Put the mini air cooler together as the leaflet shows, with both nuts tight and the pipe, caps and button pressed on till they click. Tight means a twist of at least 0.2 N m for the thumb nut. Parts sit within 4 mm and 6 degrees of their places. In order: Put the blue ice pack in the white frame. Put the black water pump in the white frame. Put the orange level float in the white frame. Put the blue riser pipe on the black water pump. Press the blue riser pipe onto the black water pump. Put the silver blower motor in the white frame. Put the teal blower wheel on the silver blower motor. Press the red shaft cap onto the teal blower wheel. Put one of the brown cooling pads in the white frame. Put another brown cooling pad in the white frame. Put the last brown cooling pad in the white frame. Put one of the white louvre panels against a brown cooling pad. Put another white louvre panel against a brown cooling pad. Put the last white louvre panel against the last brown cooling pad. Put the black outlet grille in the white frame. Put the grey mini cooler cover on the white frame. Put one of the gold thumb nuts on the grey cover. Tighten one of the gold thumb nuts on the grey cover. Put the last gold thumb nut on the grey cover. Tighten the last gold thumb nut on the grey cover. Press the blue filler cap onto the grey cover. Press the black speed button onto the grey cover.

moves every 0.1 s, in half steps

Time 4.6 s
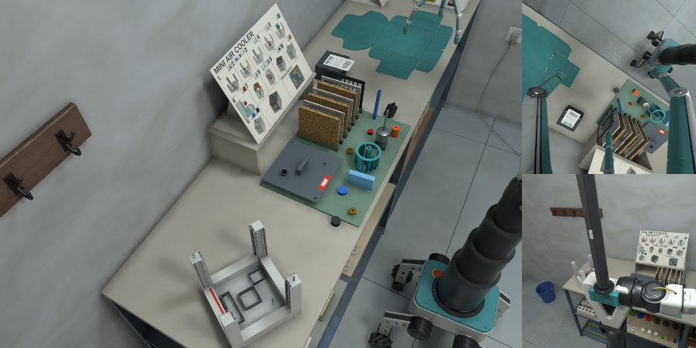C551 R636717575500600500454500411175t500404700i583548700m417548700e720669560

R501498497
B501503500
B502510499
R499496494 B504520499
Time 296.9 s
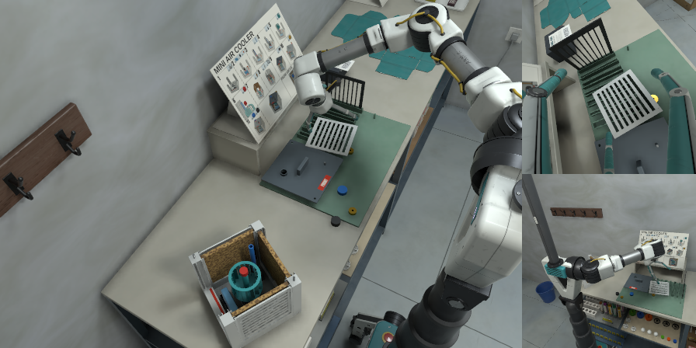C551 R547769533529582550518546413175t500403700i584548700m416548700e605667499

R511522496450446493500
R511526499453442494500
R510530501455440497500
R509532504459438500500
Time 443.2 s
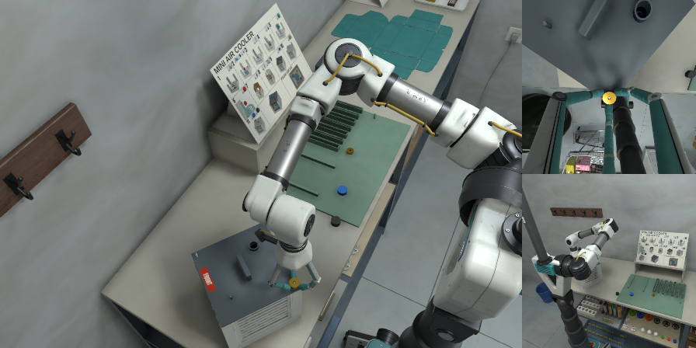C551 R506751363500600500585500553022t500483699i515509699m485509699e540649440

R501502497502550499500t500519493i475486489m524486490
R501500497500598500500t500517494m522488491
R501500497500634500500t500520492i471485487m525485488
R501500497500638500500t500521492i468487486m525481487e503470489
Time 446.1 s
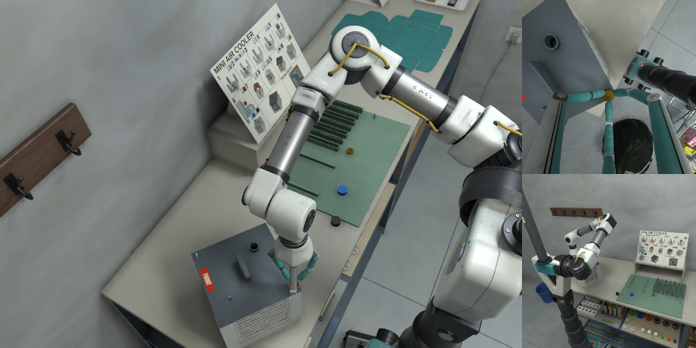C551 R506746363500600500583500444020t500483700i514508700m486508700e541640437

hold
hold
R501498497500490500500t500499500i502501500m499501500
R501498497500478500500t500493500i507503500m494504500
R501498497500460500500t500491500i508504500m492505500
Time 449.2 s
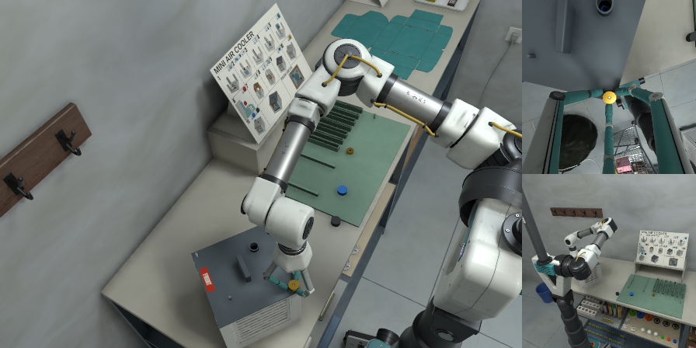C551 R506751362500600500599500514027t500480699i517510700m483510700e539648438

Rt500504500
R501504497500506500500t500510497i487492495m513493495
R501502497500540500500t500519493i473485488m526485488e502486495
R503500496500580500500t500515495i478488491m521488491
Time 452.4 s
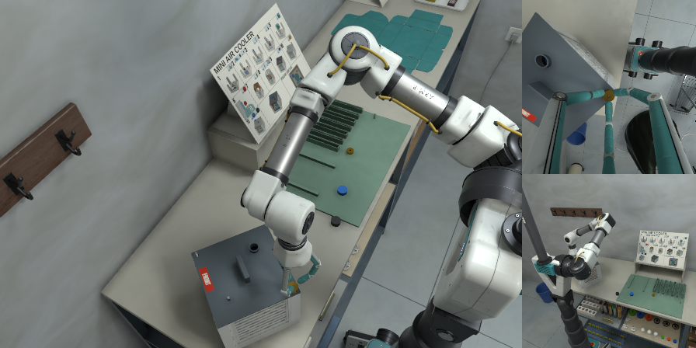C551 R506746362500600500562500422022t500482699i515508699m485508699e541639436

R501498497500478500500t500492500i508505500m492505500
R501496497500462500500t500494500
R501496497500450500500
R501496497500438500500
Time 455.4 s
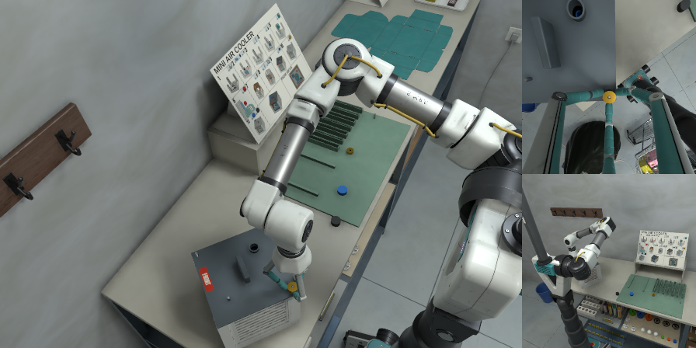C551 R505751360500600500599500483024t500482700i517510700m485509699e538646436

R501502497500540500500t500514495i483490494m516491494
R501500497500580500500t500526489i469481485m531482485
R503500496500610500500t500528488i466480482m533480483
R504498498500614500500t500521492i471486487m523481488
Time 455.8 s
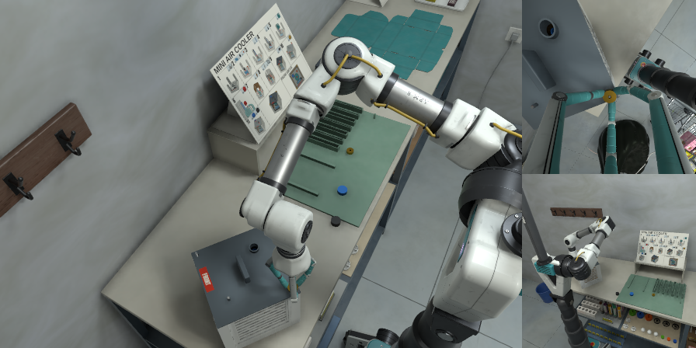C551 R505751360500600500586500449019t500484698i518506699m492512698e538645435

R504498500500582500500t500523491i466488486m520477488
R504498500500544500500t500525490i461491484m518472487
Ri459494483m518473487
Ri458496483m518473487
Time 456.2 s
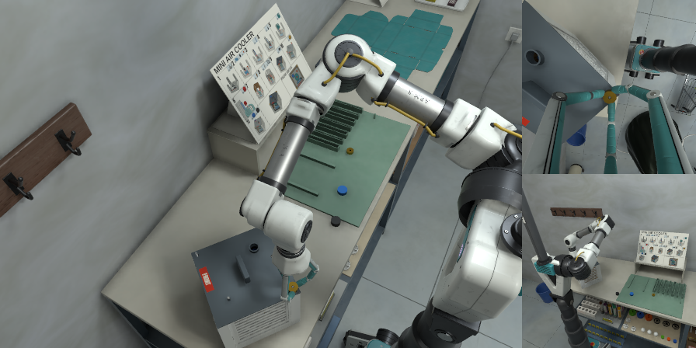C551 R505751360500600500562500422019t500485698i516502698m490512698e538643435

Ri461497484m521471486
R502498495500508500500t501529488i459495482m529467481
R501498493500540500500t501530487i458494481m531465479
R501498493500570500500i457495480m531464478e501476486
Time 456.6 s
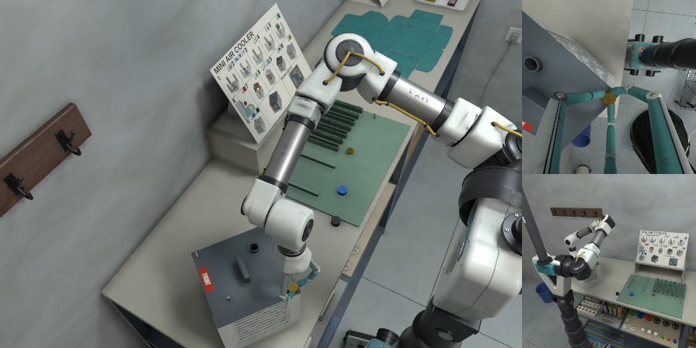C551 R505751361500600500552500415018t500485698i515501698m489512698e539642435

R502498492500564500500i456496480m529463479
R501498493500538500500i456499481m528461479
Rt501529488i456503482m526458479
Rt501529488i456505483m524457479
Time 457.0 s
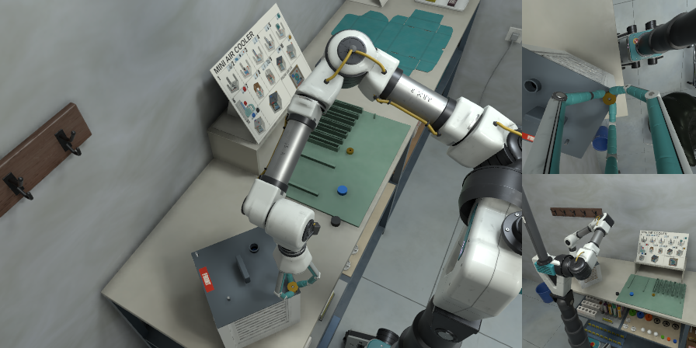C551 R505751361500600500532500405018t500486697i514499697m491514698e539639433

Rt501529488i457507483m523455479
R500496491500508500500t501528488i457509483m522454479
R500496491500538500500
R500496491500568500500t501528489i458510484
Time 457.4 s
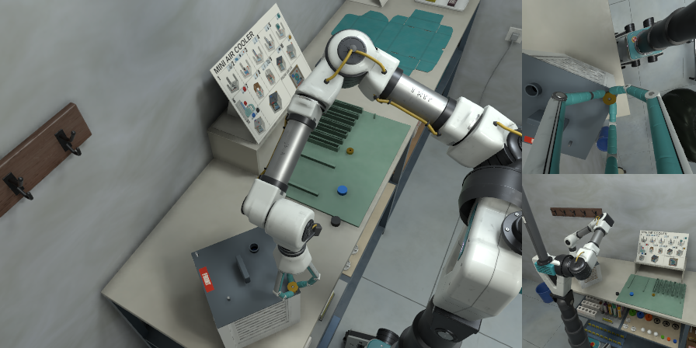C551 R505751361500600500527500404018t500485697i515499697m491515698e539639432

R501496490500564500500t501528488i457510483
Rt501528489i457511484
R496496493t501525490i464514487m518454481
Rt501523491i469515490m517456483
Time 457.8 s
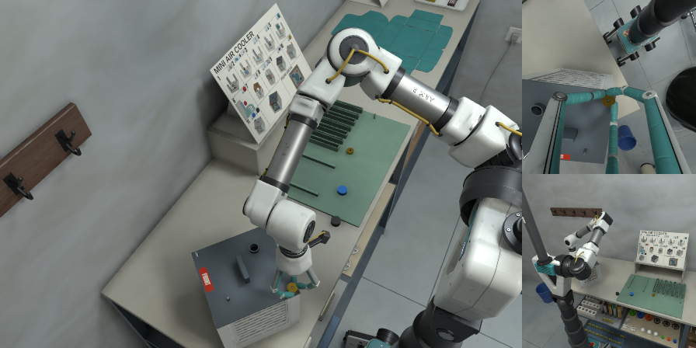C551 R506752360500600500499500400016t500487697i510495695m492517697e539637431

Rt501521492i471515491m515458485
R494494494t501517494i477515494m511463488
R494486494t501512497i484515497m507469493
R494476494t501508498i489515499m504474495
R494466494t501506499i493515500m502478497
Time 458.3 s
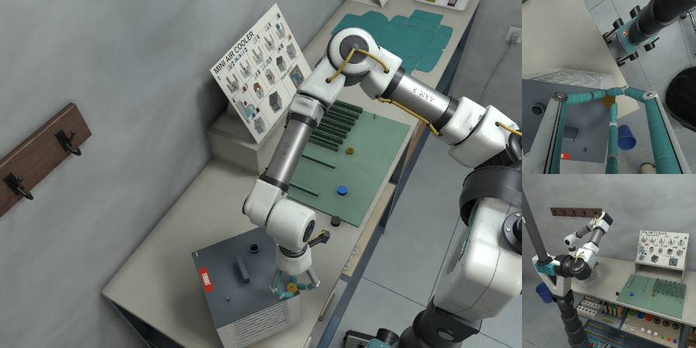C551 R506751360500600500499500400017t500487698i510498697m489517699e539637431

R495462498t501504499i495513500m502480496
R496468500t501504499i500504500m503484496
Rt500495502i509497503m498505502
hold
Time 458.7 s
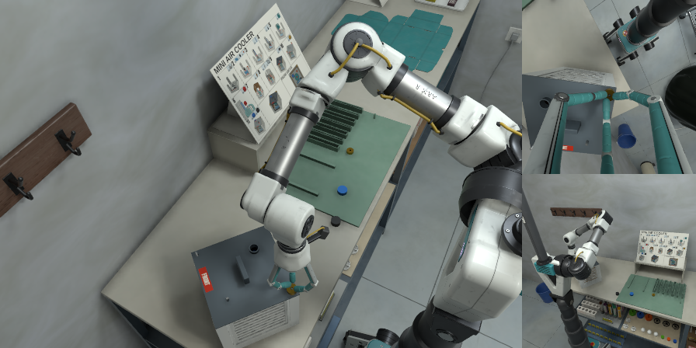C551 R505746360500600500499500400011t500488698i510509698m490501697e541634432

R501498497
Ri501500500
R501498497500498500500t500496500i503502500m497502500
R501498497500490500500t500491500i507505500m493504500
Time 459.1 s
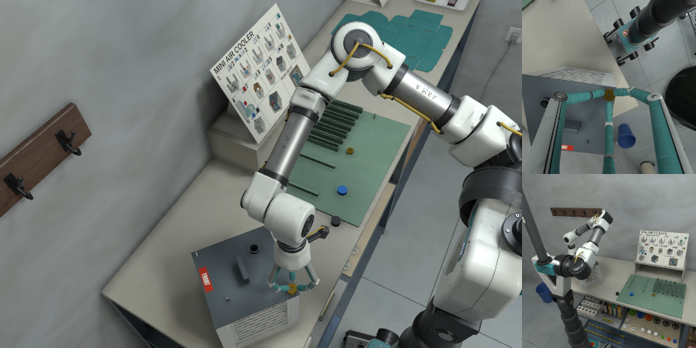C551 R505746360500600500500500400023t500482699i516509699m484509700e541634432

R501498497500478500500t500491500i507505500m493504500
R501498497500460500500i505503500
R501498497500446500500m498501500
R501498497502436499500
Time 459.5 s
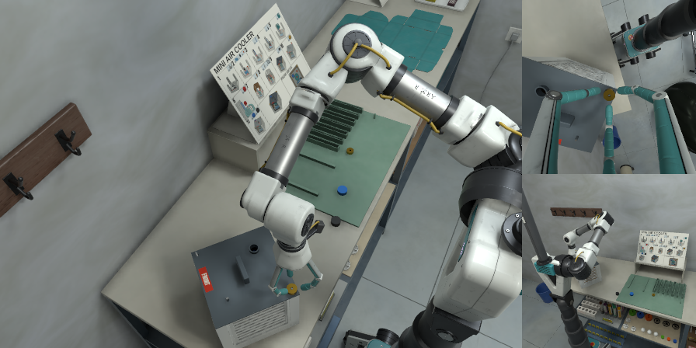C551 R505746360500600499524499403038t500474699i522513700m478513700e541636433

R501498497503428501500
R500498496501424502500
R500498496500424500500
R501498497500424500500
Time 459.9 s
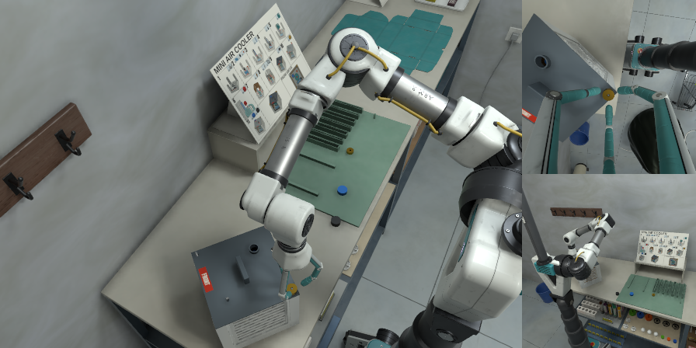C551 R505746360500600500563500423038t500474699i522513700m478513700e540639435

R499498498500424500500
R501498497500424500500
R501498497501424502500
R501496497501430502500
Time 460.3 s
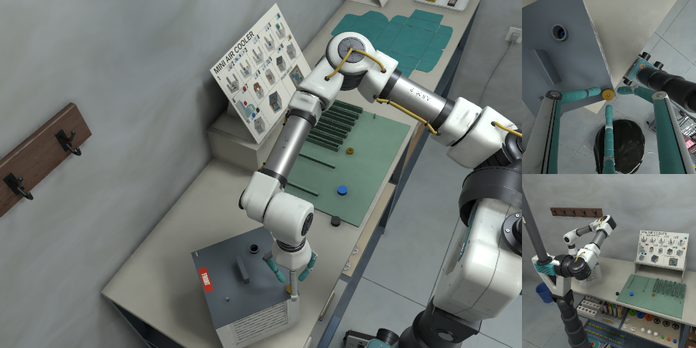C551 R505745360500600500591500458038t500474699i522513700m478513700e540643437

R503498496500438500500
R503498496502454499500
R501498497502468499500
R500498496501482502500
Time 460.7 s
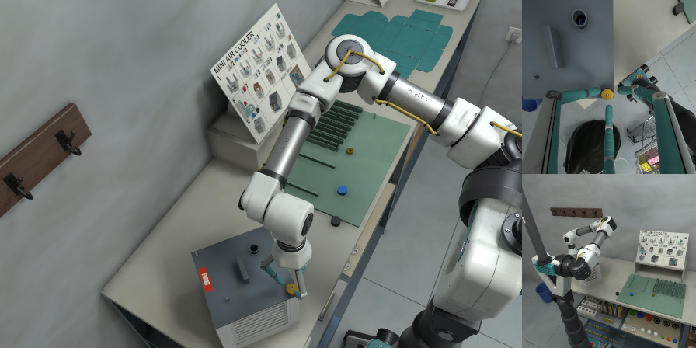C551 R505745360500600500599500484038t500474699i522513700m478513700e539645437

R500498496500490500500
hold
hold
R501500497
hold
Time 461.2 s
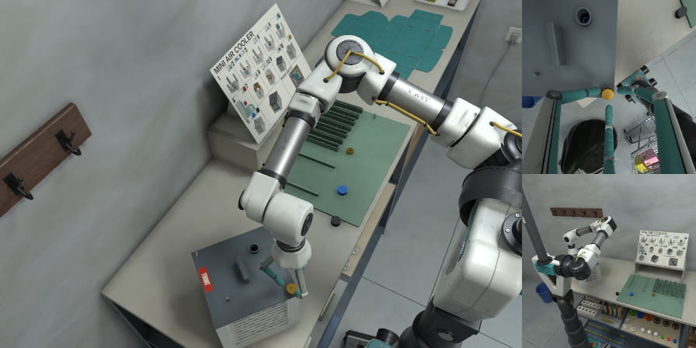C551 R505745360500600500599500487038t500474699i522513700m478513700e539646437

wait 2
R501506493
R499516489
R499524489
R498526492e493512495
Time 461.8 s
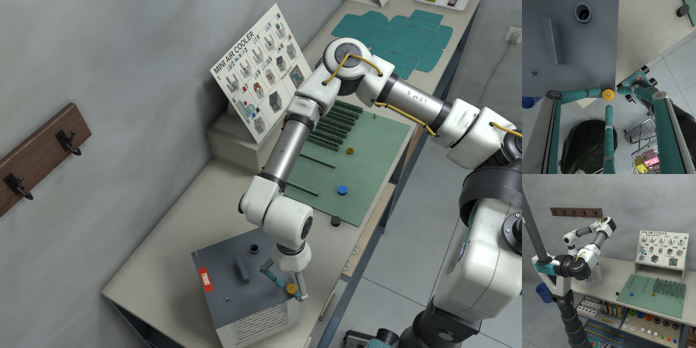C551 R505748359500600500599500487038t500474699i522513700m478513700e538647437

R500518496e496506497
hold
hold
hold
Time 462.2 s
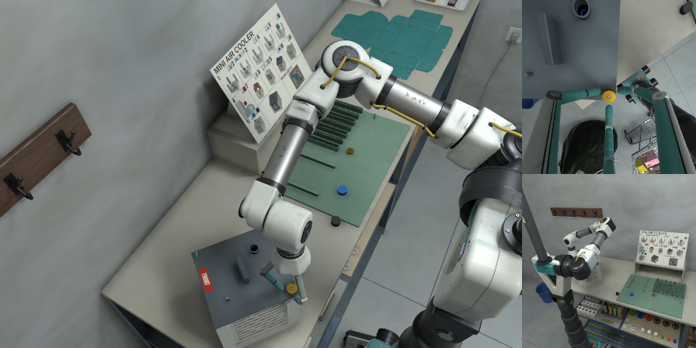C551 R505750359500600500599500487038t500474699i522513700m478513700e537648436

R501500497t500502500i498498500m503498500
R501502497t500504500i496497500m505497500
Rt500504500i496498500
R501502497t500504500i495498500m504498500
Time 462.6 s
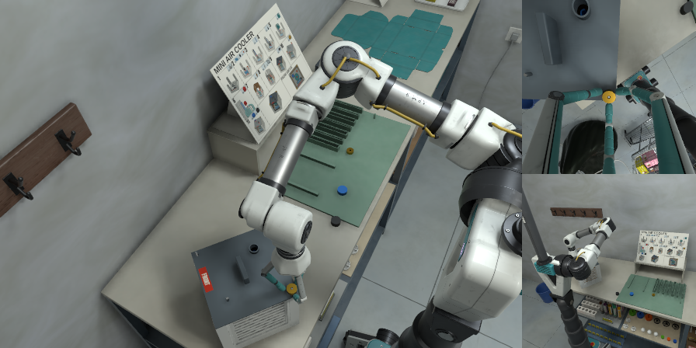C551 R505751359500600500599500487028t500479699i518510699m483510700e537648436

R501502497t500504500i496498500
R501504497t500500501i499499500
Rt500508497i488493495m512493495
Rt500516494i478487491m522487491
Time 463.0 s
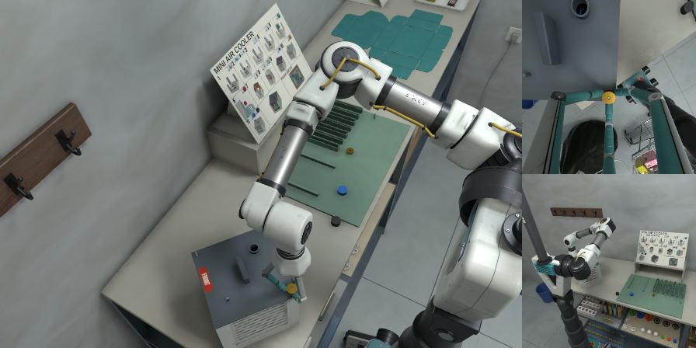C551 R505751359500600500599500487021t500482698i515509699m486508699e537648436

Rt500513496i482490493m518490493
Rt500516494i477486490m523486490
Ri478485490
hold
Rt500516495i477485490m524486490
Rt500518494i476484489m525485489
Rm526485488
R500498496501506502500m525485489
R499498498501538502500t500520493i473481487m528483487
R499500498500570500500t500523491i469479484m531481484
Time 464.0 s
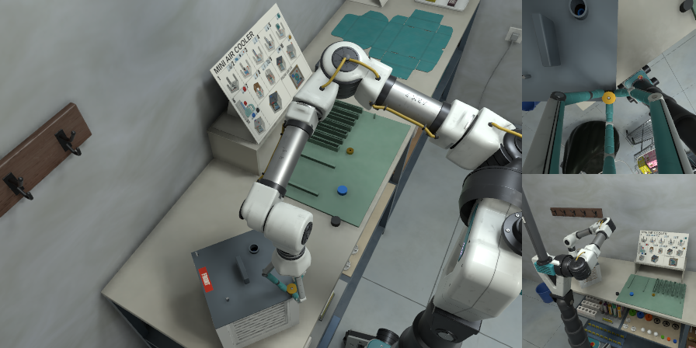C551 R505751359500600500599500485019t500483698i514509698m487508698e537648436

R499500498500564500500t500526490i466478482m534478482
R500498500500538500500t500525490i464481482m530477483
Ri463484483m527475484
Rt500524491i463486484m525474485
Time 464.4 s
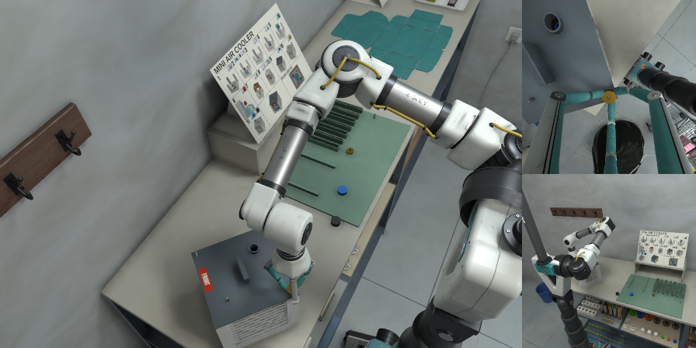C551 R505751359500600500589500455019t500483698i517505698m492511698e537647435

hold
R500498500500504500500t500523491i464488484m523473485
R500500500500514500500t500522492i465489485m521473486
R500500500500522500500t500521493i466490486m520473487
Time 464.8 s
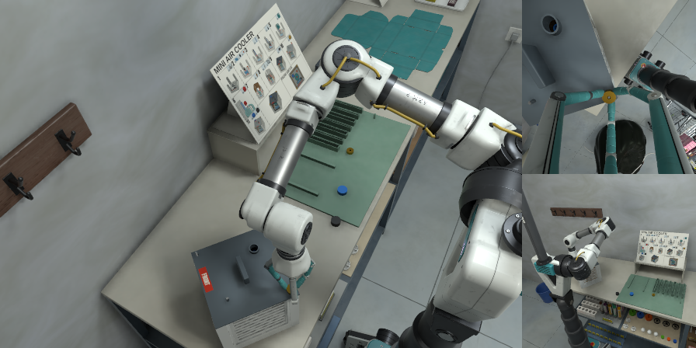C551 R505751359500600499587500451019t500483698i516505698m491511698e537647435

R500498500502524499500t500520493i466491486m519473487
R500498500502520499500i466492486m518472487
Ri466493486m517471487
Rt501519493m516470487
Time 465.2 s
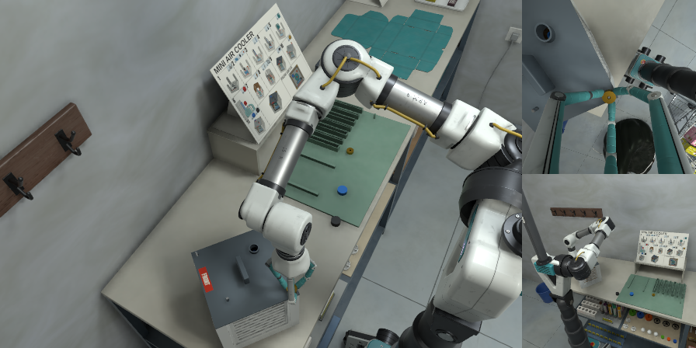C551 R504751359500600500582500443019t500483698i516505698m491512698e537646435

Rt501519493i466494486m515469487
Ri466494487
Rt501520494i467494487m514468488
R500500500501504502500
R500500500501512502500
R500500500500518500500
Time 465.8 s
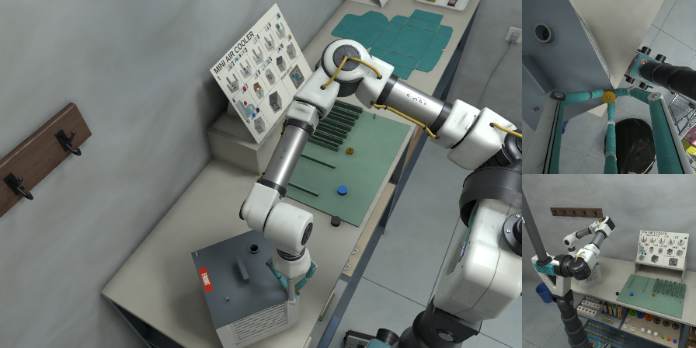C551 R505751359500600500581500442019t500482698i515507698m491511698e537646435

R498500501500520500500
R498500501500516500500t501520493i468495488m513467488
hold
hold
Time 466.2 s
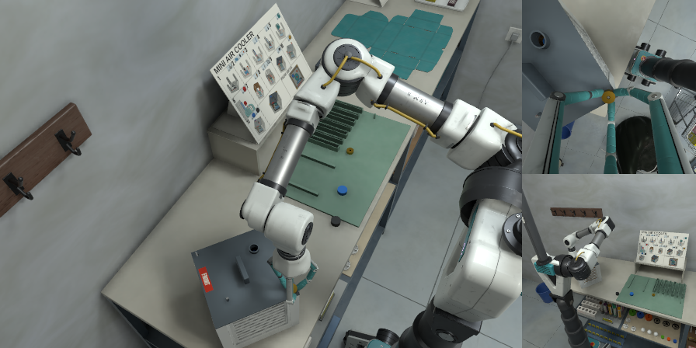C551 R505751359500600500576500435019t500482698i515507698m491511698e537645435

hold
R498498501502498499500t501515495i477492491m514480491
R498496501502494499500t500505499i492498498m504492498
Rt500499500i501500500m499500500
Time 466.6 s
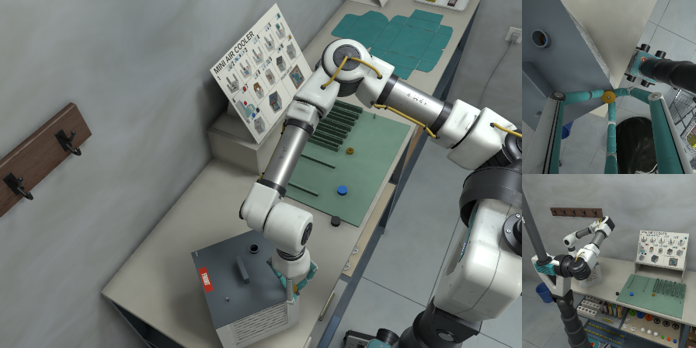C551 R505751359500600500578500437021t500482698i515508699m491513698e537646435

R500496500500498500500t500498500i501500500m498500500
Rt500498500i501500500m498499500
Rt500497500i501501500m498499500
Rt500496500i504503500m494500500
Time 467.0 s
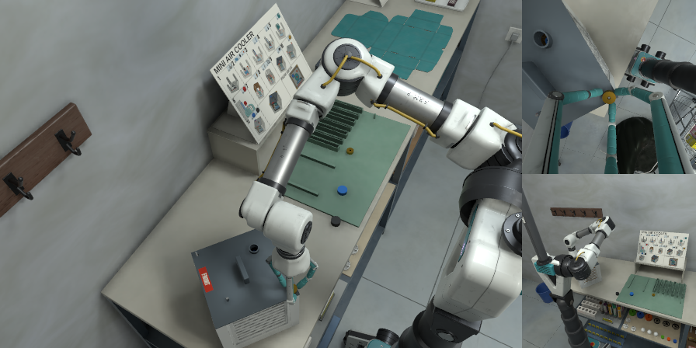C551 R504751359500600500578500438027t500478698i517509699m488514699e538646435

Ri504503500m490500500
R501496497t500499501m491499500
R503478501t500494501i506504500m491502500
R505456504500498500500t500492501i507505501m493503501
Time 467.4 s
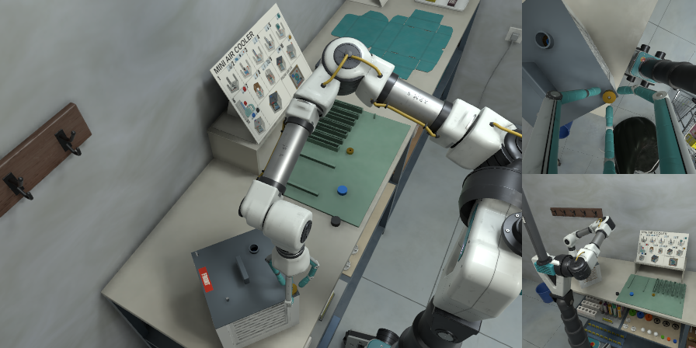C551 R504749360500600500578500437042t500473699i524513699m476515699e538645435

R510444522500494500500
R517448543500492500500i503502500m497501500e542470543
R523472567500488500500m499500500
R527496586500486500500
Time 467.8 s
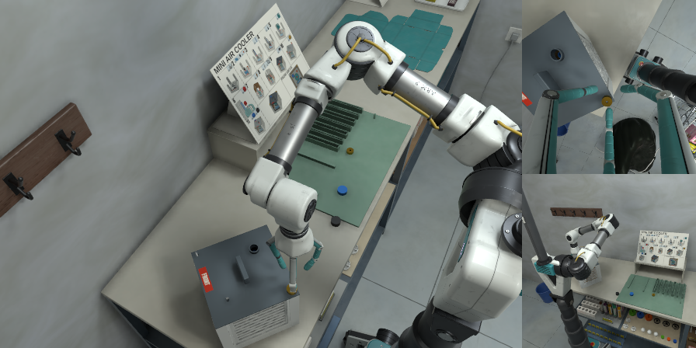C551 R507742368500600500581500442051t500468700i528516699m472517699e544640441

R533520605502482499500
R538534623502480499500
R545542635502476499500
R547544643500476500500e605536600
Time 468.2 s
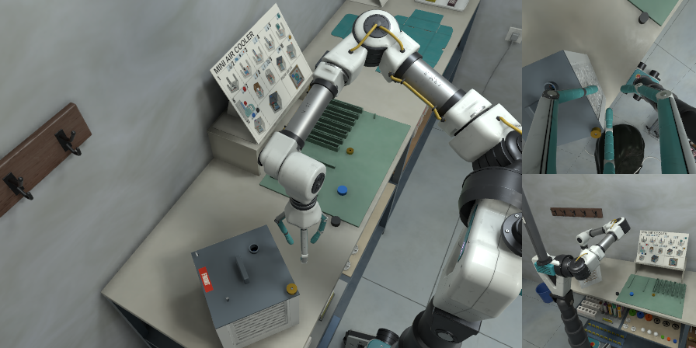C551 R514748389500600500588500452051t500468700i528516699m472517700e557644458

R548544645502474499500e614536595
R550544644502476499500e620534585
R551546643502474499500e627538576
R553546642502476499500e631538567
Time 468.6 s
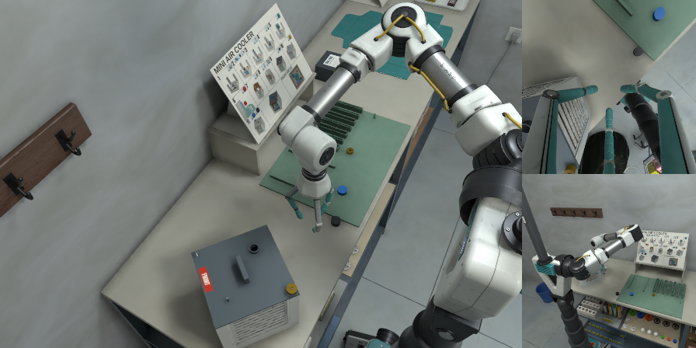C551 R521755412500600499593500464051t500468700i528516699m472517700e578650473

R556544643503474501500e634540556
R558544642503474501500e633540546
R558544642503474501500e641556541
R559544641502476499500e636564530
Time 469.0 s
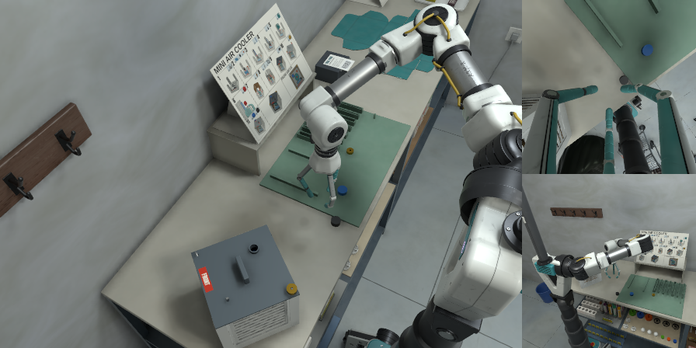C551 R532764440499600500598501481051t500468700i528516699m472516700e601658482

R562544642502476499500e631558519
R562544642502476499500e617540509
R563544639502474499500e611544503
R563542639503474501500e601544497
